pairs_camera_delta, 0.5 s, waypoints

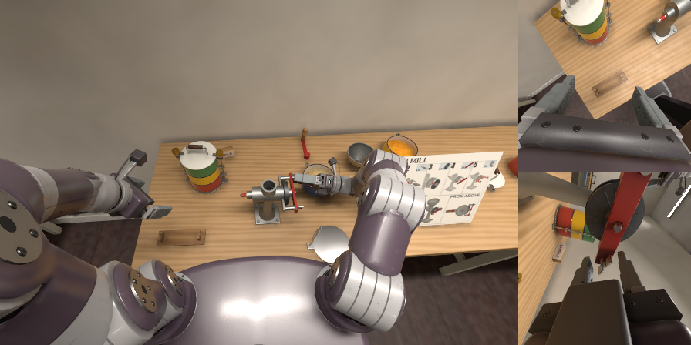R 134 21 823, -99 -15 -1, 3 -13 -99, 44. L -276 66 584, 10 16 98, 76 62 -18, 94. Base. Head -3 56. Camera 861, 0 -56 -83

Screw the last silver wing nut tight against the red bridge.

R: position x=+0 y=+0 z=+2 rotation rx=+40.6 ry=-2.7 rz=+2.3 grip=-17 | L: position x=+0 y=+0 z=+1
